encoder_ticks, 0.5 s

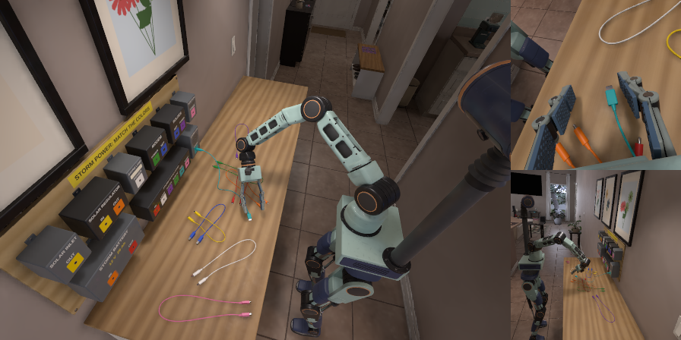R joints 41 60 28 88 4 70 39, 449 -38 69, -33 61 -72, 87 49 1, 66. Torso joints 442. Base. Camera 335 625 992, 13 -69 -71, -97 -25 7
2515,2727,2366,3046,2098,2848,2493,66,442,0,0,2048

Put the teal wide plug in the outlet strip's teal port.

2486,2782,2352,2991,2092,2840,2499,31,442,0,0,2048
